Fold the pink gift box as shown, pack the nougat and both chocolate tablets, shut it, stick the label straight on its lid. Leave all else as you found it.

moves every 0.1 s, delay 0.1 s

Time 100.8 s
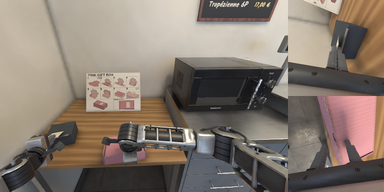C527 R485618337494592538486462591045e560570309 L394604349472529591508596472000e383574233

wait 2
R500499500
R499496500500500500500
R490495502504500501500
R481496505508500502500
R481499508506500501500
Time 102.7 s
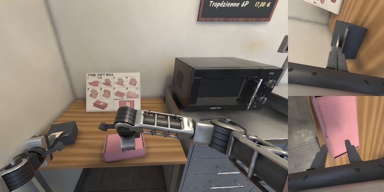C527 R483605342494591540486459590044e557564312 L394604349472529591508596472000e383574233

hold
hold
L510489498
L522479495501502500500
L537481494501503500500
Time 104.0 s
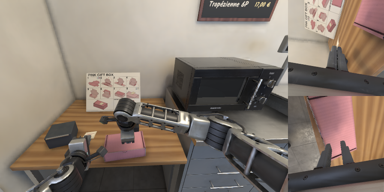C527 R482603347495595532485467593023e554561313 L442600345482526595505596474000e398587245

R495491526489499498491 L557507503500502500500e540516521
R496491522491499499500 L557508506e544513520
R497494517493500499500 L554509509e546510520
R499497510 L544509510e539506516
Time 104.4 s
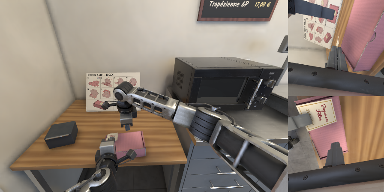C527 R480599358498599516484484597000e544555314 L467604346484526595504597474000e416594254

R500499503499500500500 L530510510
L515506506
hold
hold
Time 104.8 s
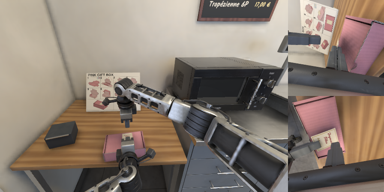C527 R479598361498599512483487598000e540553314 L481607350484526595504597474000e429596259

hold
hold
hold
R500507498 L501505501
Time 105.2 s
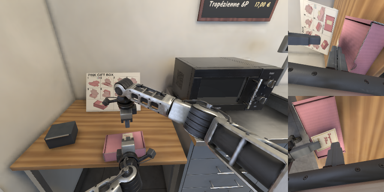C527 R480598361498599513484487598000e540553314 L481608350484526595504597474000e429596259

R500515496499501500500 L502510501500501500500
R501521495 L502511501
R501524494499500500500 L500510501500501500500
R501522494 L501507500
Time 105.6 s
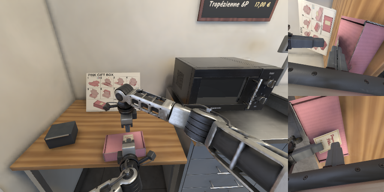C527 R480605359498599512484488598000e541556313 L482611350485526595504597474000e429596259

R501518495499500500500
R501516497
R500514500
R500512500
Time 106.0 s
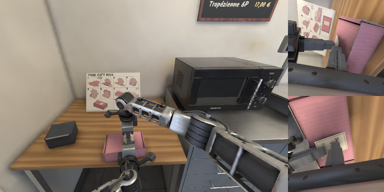C527 R480613357498599511484489598000e542560312 L482613350486526595504597474000e429597258

R500509500
R500508500
R500508501
R500507504
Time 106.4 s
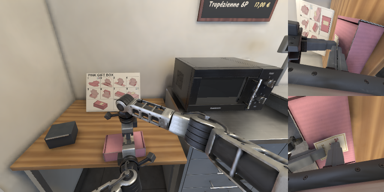C527 R480615357498599511484489598000e541561312 L482613350486527595504596473000e429597258

R499507509502500500500
R499507512503500500500
R499507511502500500500 L501498499501500500510
R500505507 L501500499501500500507
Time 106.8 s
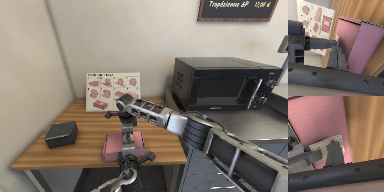C527 R479615360498599512484488598000e540561312 L482612351486526595504597474000e429597258

hold
hold
L499501498
L500498488
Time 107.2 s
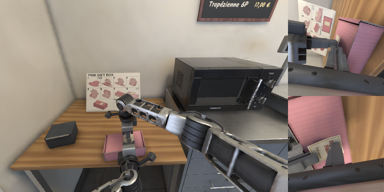C527 R479616361498599512484487598000e538561312 L482612350486525596504597475005e429597259

R500503502 L503496477
R500500502 L504497469
R500497504503500500500 L503503468499499500495
R499495511512500502500e513499503 L500516482e499505490
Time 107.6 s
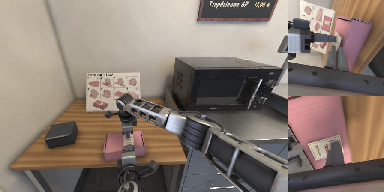C527 R479615362498599513484487598000e538560312 L483611339486526596504597474004e428599254

R498495515519500503500e519501503 L500527499e502502497
R499499510514500502500 L499523509
R499503503 L498511512
R499504500 L499503508
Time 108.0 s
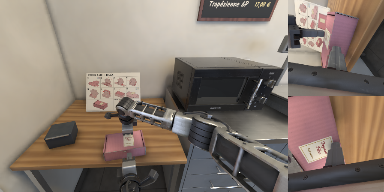C527 R479614366495595532485467593000e544561312 L483620339485526595504597474000e428601251

R500505498498500500500
R501505490493500500500 L500500500500500500500
R502506482488500498500
R503506479487500497500
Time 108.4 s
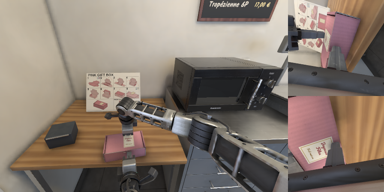C527 R479615364495596527485473595000e544561312 L483620340485526595504597474000e428600252

R503506478488500498500
R504506478490500499500
R504505479493500499500
R503505479495500499500
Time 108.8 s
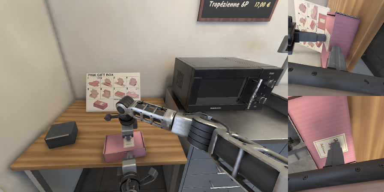C527 R480616356497599514485486598000e544562312 L483620340485526595504597474000e428600252

R503505480
R503504481
R503504481
R502501487
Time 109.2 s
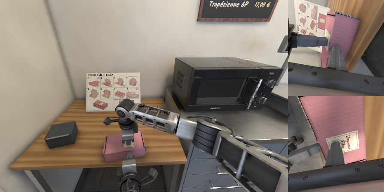C527 R481616349498599512484488598000e547564312 L483620340485526595504597474000e428600252

R501497494 L499499500
R501486499 L494493492497500500500
R502474501499500500511 L487486483493500499500
R511465501 L472477484487499498500
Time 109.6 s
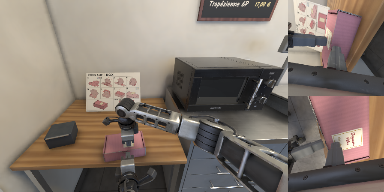C527 R482612346498599510484489598000e549564312 L481618337485529594504596471000e427600251

R523463501500500500519 L459470489482499497500e463484500
R534469503 L453466491480500497500e460478505
R541475504500500500518e536488501 L454466490480500497530e464476506
R544478504e538488499 L461470491482500497500
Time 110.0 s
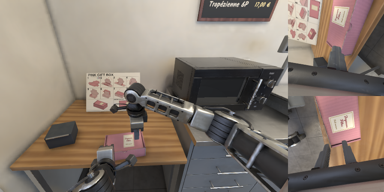C527 R493597347498599511484489598045e557558314 L463605332486554583509584447000e412594251

R543480503499500499512 L470476493486500498500
R536483502 L483487496493500499500
R528486502500500500500 L494496499498500500500
R515493501
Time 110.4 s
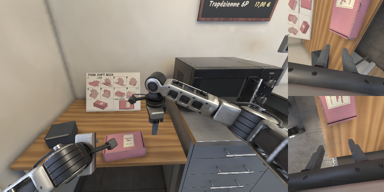C527 R510589349498599510484490598060e573554312 L453596329488567573510574434030e403587252

hold
hold
R500500500
hold
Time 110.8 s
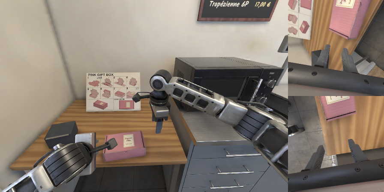C527 R513588349498599510484489598060e576553312 L453596329488567573510574434030e403587252

hold
hold
hold
hold
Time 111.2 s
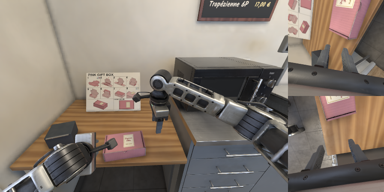C527 R513588349498599510484489598060e576553312 L453596329488567573510574434030e403587252

hold
hold
hold
hold
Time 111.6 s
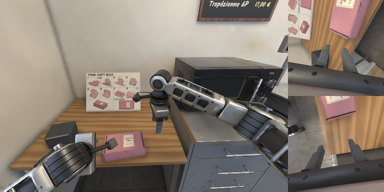C527 R513588349498599510484489598060e576553312 L453596329488567573510574434030e403587252

done
